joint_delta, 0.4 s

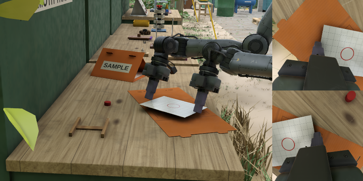R joints 24 -6 20 72 -46 -78 -20, 604 -195 37, 29 31 -90, 74 -67 1, 0. L joints 31 -4 -75 75 34 -103 84, 442 -50 35, 28 32 -90, 75 -66 -1, 0. Torso joints 485. Base. Camera 724 1222 489, -5 -96 -29, -100 4 2

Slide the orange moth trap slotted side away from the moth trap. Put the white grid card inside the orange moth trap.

R510501549479450484470501 L497450485446511502537501 B500500500
